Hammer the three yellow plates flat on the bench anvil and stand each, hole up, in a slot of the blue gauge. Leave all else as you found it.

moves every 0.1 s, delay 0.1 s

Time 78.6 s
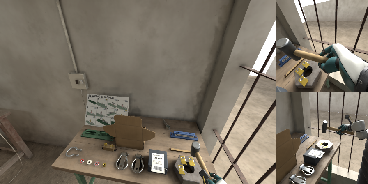C528 R583648318500567574599491509000t515541623i528553624m504546622r488549621l473550609e584620206

R487482514515494497500
R493489508510497499500t504525488i499483492
R496493503t504522489
hold
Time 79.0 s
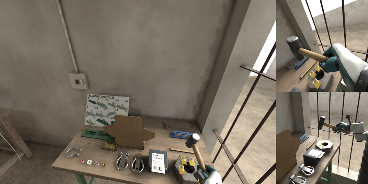C528 R578641325496554584598484515000t514544622i518556625m504547623r488549621l472550609e582622207

hold
hold
hold
R498496500504500500500
hold
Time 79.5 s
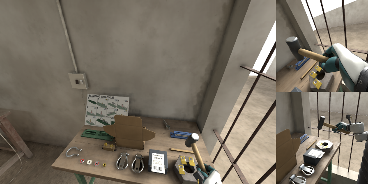C528 R577641325496553584598484515000t514543622i518556625m504547623r488549621l472550609e582623207

R499495500t503522489i501481491
R499495500
R498495501505500500500t502522489i499482492
R497496500t501525488
Rt504528488i494488495
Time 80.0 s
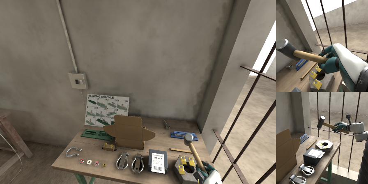C528 R577641325496552585597483515000t512540623i522551623m504546623r488549621l472550609e582623207

R500497500503502503500t505527488i500486494
R501496502503503505500t504523490
R501496503503504507500t503523490i501480491
R502497503502505507500
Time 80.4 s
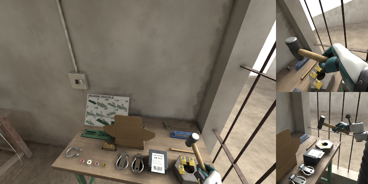C528 R578641325496553585598487513000t514543623i519555625m504547623r488549621l472550609e582623207

R501496503503504505500t503524489
hold
R499496500504501501500
hold
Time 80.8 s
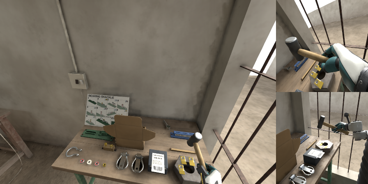C528 R579642326497554584600494508000t514542623i520555625m504547623r488549621l473550609e582624210

R498495500
R497500501504499499500
R495526507504496495500
R493559510501493492500
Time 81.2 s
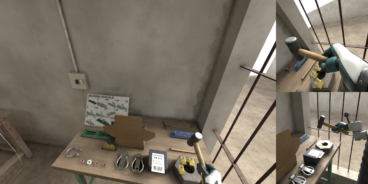C528 R579643327496553585599494508000t514543623i520555625m504547623r488549621l473550609e580625210

R495595497486494494500t501523489
R498601485476497497500
R500524493495499499500
R499428511523499501500t505526487i500485494
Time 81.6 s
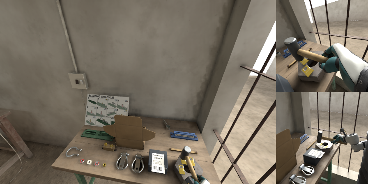C528 R578679325495570571598490517000t514544622i520553624m504548623r488549621l473550609e572630211

R499394503528500502500
R497403489521500502500i500483493
R498446483511501501500t503526487i499482492
R498476494
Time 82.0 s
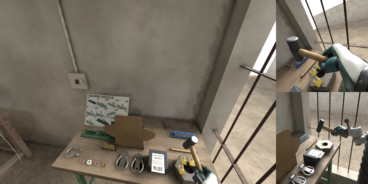C528 R578643325494549587598487514000t514542623i520556626m504547623r488549621l473551609e584621206

R499492499504500499500
hold
hold
R497495501504502494500
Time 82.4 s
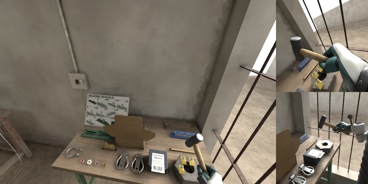C528 R578640324494548588598487514000t513543622i517557625m504547623r488549621l472550609e585620206

R497494501505503489500
R496494502506503487500t503525488i503480492
R497495502506503488500
R498495501505502492500
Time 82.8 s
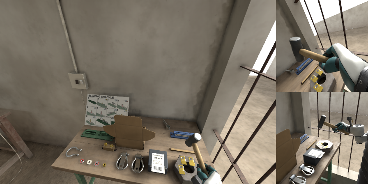C528 R578640325502547588596475511000t513542622i518557625m504547623r488549621l472550609e580623206

Rt503527487i497483492
Ri495487494
hold
hold
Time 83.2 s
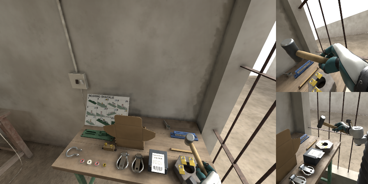C528 R578640325507545589594467509000t513540623i522554625m504547623r488549621l473550609e579625207

R499529509499498514500t505528487i500484493
R499565515492496525500
R501601503478499520500
R501598488473500507500t506527487
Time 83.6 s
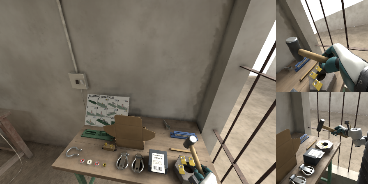C528 R578659329494554584598489514000t513542622i519556625m504548623r488549621l472550609e576628211

R499524494494500502500
R497431510523500501500
R498396503528500501500
R497403489521499501500
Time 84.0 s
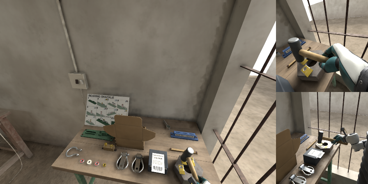C528 R578666327493560579599493514000t513543623i518559626m504547623r488549621l473550609e576627210

R498446484510500500500
R498476494
Rt503525487i501479491
R498495502
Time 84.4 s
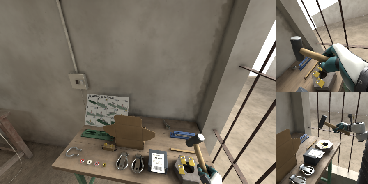C528 R578641325492547588599492514000t515544623i518559626m504547623r488549621l473550609e586620207

hold
R500499497503500498500
R505509491499501494500
R511520484494502491500
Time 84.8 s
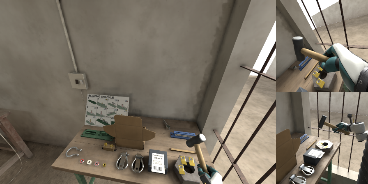C528 R578641324492548588599491514000t514544622i516559625m504547623r488549621l472550609e587619206

R516530478489503488500
R518534476487503486500t503525488i504478492
R518534476488503486500
R514528481491503488500
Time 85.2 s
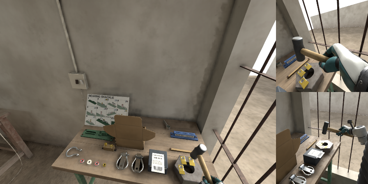C528 R585654316503563578597479514000t514544622i516559625m504547623r488549621l472550609e586617203

R509520486495502492500
R505513493498501495500t503527486i502480492
R502509496
R499507499
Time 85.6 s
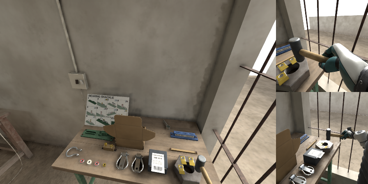C528 R591666309513573568594469515000t513542623i519558626m504547623r488549621l473550609e584618201

R498506499
R498507500i499482492
R499507500
R499507501500500500500t501515494i499491497m500499499
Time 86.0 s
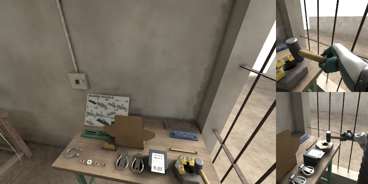C528 R591671309514573567593468516000t513541623i521557626m504546623r488549621l473550609e582619201

Rt500501500i499500500m500501500
Rt499497500i499503500m500502500r500502500l500502500
Rt499496500i500503500m500503500r500504500l500504500
Rm500503500
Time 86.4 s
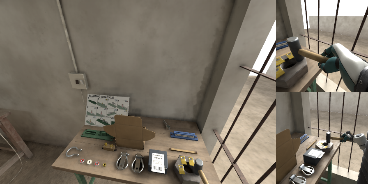C528 R591673310514574566593468516000t514539623i521560626m504547623r488549621l473551609e581620202

R499499500501500500500
R499499500499502505500
R499500499496504514500t500501500i500498499
R498500499494506520500
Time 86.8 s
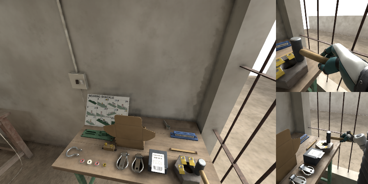C528 R591673310513574566594470515004t513537623i522562626m504550623r488553621l473554609e582620203

R498500499493506521500
R498500499494505516500t502502501i500495500m500500502r500498500l500498501
R499499500497502508500
Rt501502501i500495500m500500502
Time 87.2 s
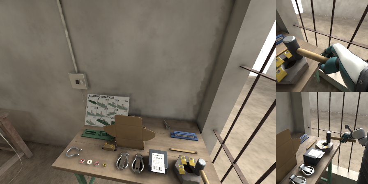C528 R590674309497580560600498508002t514538623i521559625m504550623r488553621l473554609e588617204

Rt501500500i499499500m500501501r500497500l500497500
Rt502512496i499494498m500498499
R498499501t503524490i499487495m501495497
Rt504531485i499483492m501492496
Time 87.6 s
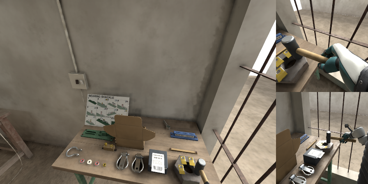C528 R590674309495580559600500508000t515540624i521556626m504550625r488549621l472551610e589616205

Rt503525487i499482492
Rt503523488m500494497
Rt502522489
hold
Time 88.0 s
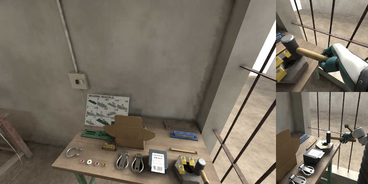C528 R590674308495581559600500508000t516545622i524555625m504547623r488549621l472550609e589616204

hold
R498493501501500500500
R498488501
R498481501
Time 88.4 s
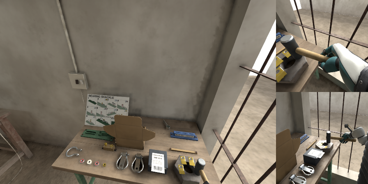C528 R590674308495581558600500508000t517545622i524555625m504545623r488549621l472550609e589616205

R498472501503500499500
R494461505507499498500
R490452509511498498500
R483452517518497496500
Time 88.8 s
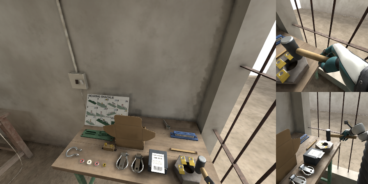C528 R589665309496582557600500508000t516544622i524555625m504545623r488549621l472550609e594613206

R478457524523496495500
R475464527525495494500
R477468526524495494500
R482475520520496496500
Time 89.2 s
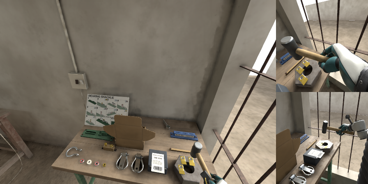C528 R582648318497567574599491512000t516544622i524555625m504545623r488549621l472550609e588618206

R487481515516497497500
R492489508
R496493503
Rt504523489i496483492
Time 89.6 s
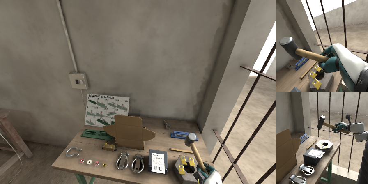C528 R578641325496553584598484515000t515544622i524555625m504545623r488549621l472550609e582623207

hold
R498495500505500501500
R498495500506500501500
R498496500506500501500t504525488l501499499
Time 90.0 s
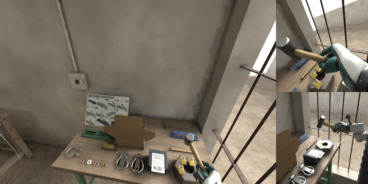C528 R577641325496553585598484515000t515542622i527552624m504544622r488549621l472550609e582623207

hold
Ri492484493l502498499
hold
R499496498503502503500
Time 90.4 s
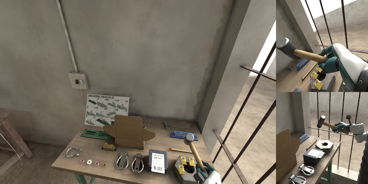C528 R577641325496551586598484514000t515542622i528552624m504544622r488549621l474549608e582622207

R500497496502504507500
R501497496501505509500t506527488i492485492l501501500
hold
hold
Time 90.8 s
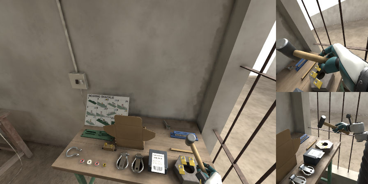C528 R578642324496552585599491510000t515541622i526552624m504544622r488549621l474548608e581623207

Ri498483492l499501500
R497495500504500500500t505522490i499482492l498501500
hold
R498496500504500499500
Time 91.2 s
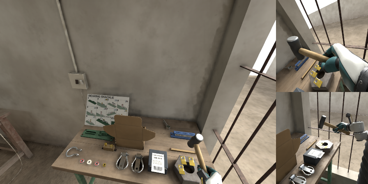C528 R578642324496553585599493509000t515544622i516556625m504545622r488549621l473550608e581623207

hold
R498500502504499497500
R497523511504497491500t504521490i504480492
R496551520502493486500
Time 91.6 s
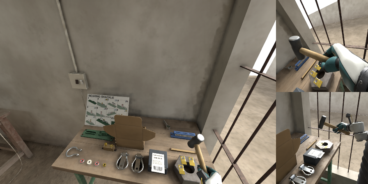C528 R578642324496552585599491510000t515544622i516557625m504545622r488549621l472550608e581623207

R496586508489493488500t502520490i502479491
R498604489475496493500
R500543490489500498500t503525488i496483492
R499442509519500501500t504527486i499485493
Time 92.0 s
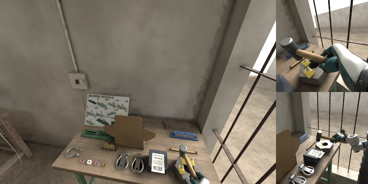C528 R577679326499570571596480521000t516544622i521553624m504545622r488549621l472550608e571630211

R500398505528500502500t503524488
R498396492524500502500t505528487
R498436483513500501500t503525488
R497470492t504526487
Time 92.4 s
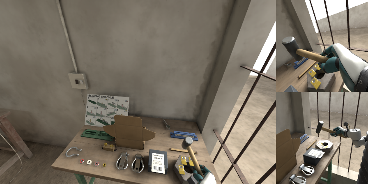C528 R578648327498551586596476516000t515542622i524554624m504544622r488549621l473550608e581624207

R498492499
hold
hold
R499496499503500505500
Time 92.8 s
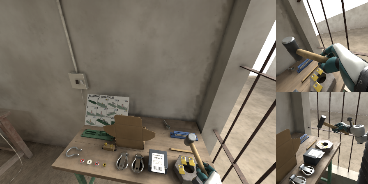C528 R578641325498548588596476516000t515542622i524554625m504544622r488549621l472550608e584621206

R500496498502500509500
R500495498502500511500
R500495498502501510500
R499496499
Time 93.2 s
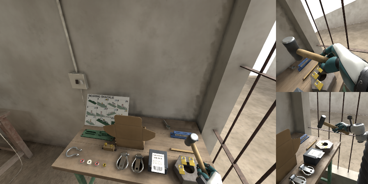C528 R578641325492548587598487516000t515542622i524554625m504544622r488549621l472550608e587619206

R498496500503500503500
hold
hold
hold
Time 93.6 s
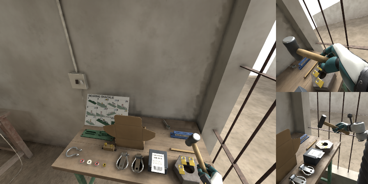C528 R578641324490549587598491516000t515543622i524555625m504544622r488549621l472550608e588618207

R498528510500501499500
R497564517493501498500
R498601504479501498500t504524489i496483493
R498599488473500498500t503525488i496485494
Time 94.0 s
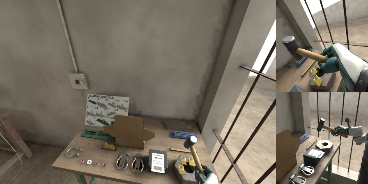C528 R578655328492554584598491515000t516543622i524555625m504544622r488549621l472550608e580625210

R499522493495500500500
R499427510523499501500
R500394503528499501500t504522489i498483492r500499500
R498403489521500501500t504524488
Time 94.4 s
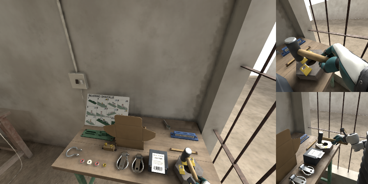C528 R579667327493563577598491516000t515544622i520557626m504544622r488549621l472550608e577627210

R498446484511500501500
R497475494
hold
hold
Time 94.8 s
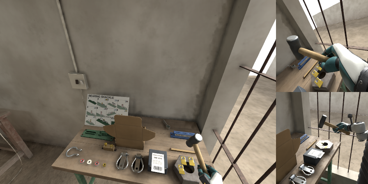C528 R578641324491550586598490516000t515545622i521557625m504544622r488548621l472550608e587619207

hold
R497527511500502495500
R496562517494502491500
R496600505479501492500
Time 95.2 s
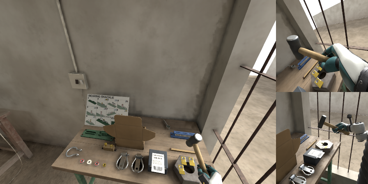C528 R578645326493550586598488515000t516545621i521557625m504544622r488548621l472550608e584622207

R497599489472500496500
R499522494494500500500
R499429509523500501500
R500394503528500501500i499482493
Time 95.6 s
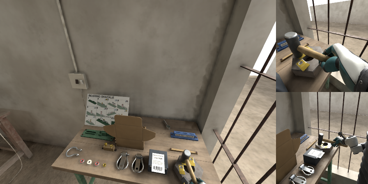C528 R578673326498569573597485517000t514544622i521556625m504544622r488548621l472550608e574629210

R498401489522500502500i499482493
R498445484511500501500
R497476494
R498492500
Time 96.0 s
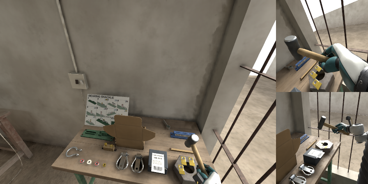C528 R578641324497551586598483514000t515545622i521557625m504544622r488548621l472550608e582622206

R498493502
hold
hold
R498528510501501499500
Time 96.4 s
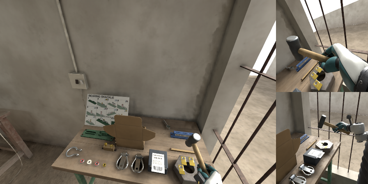C528 R578640324497551586598483514000t515545622i520557625m504544622r488548621l472550608e582622206

R498564517495502498500
R499600504480502497500
R499599489473501498500
R499524494494500500500
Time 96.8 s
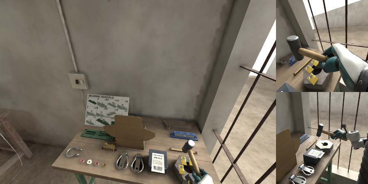C528 R578664328500562578597482514000t515545622i520557625m504544622r488548621l472550608e572629211

R498430511523499501500
R499396504528499501500
R498401489522500501500
R498445483
